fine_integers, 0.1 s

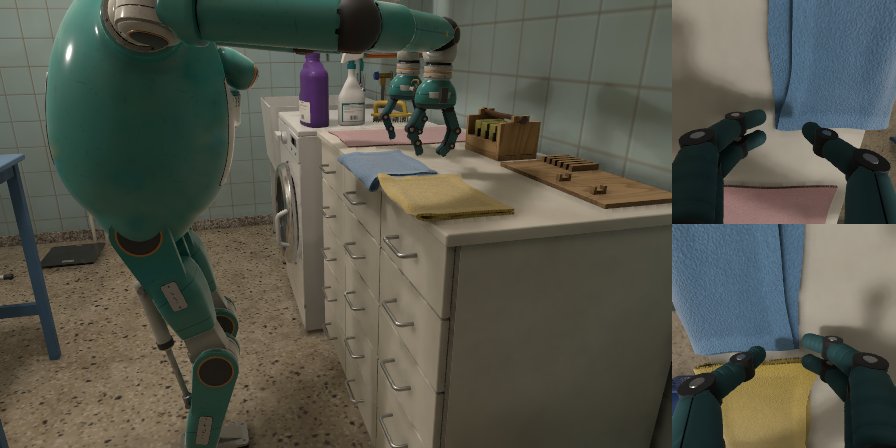R 562 -128 921, -5 -1 -100, 100 -1 -5, 35, tips 0 -27 146, 12 25 147, -12 25 146. L 568 79 921, -6 1 -100, -100 1 6, 35, tips 0 27 146, 12 -25 146, -12 -25 146. Base. Camera 129 -1150 1133, 20 92 -34, 98 -21 -1
56156,-12837,92124,-22071,-21955,580,3479,0,-2667,14550,1152,2532,14655,-1151,2512,14643,56772,7904,92094,21807,-22037,-732,3474,0,2657,14557,1151,-2529,14641,-1152,-2525,14650,0,0,0

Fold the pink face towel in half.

55729,-12842,92220,-22162,-22041,388,3724,0,-3067,14553,1152,2978,14658,-1152,2976,14645,56290,8058,92184,21898,-22126,-547,3698,0,3049,14555,1152,-2984,14638,-1152,-2974,14653,-2,-12,-1
